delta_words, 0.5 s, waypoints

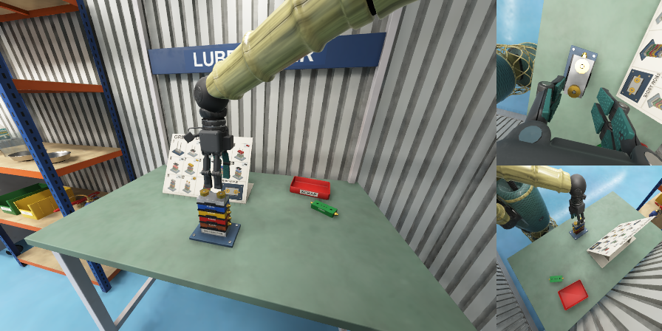R -92 223 451, 0 100 -1, 22 1 98, 58. Base. Camera 434, 0 38 93, 100 0 0

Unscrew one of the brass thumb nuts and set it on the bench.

R right 7 down 41 near 11 cw 17 close 21 B500500500
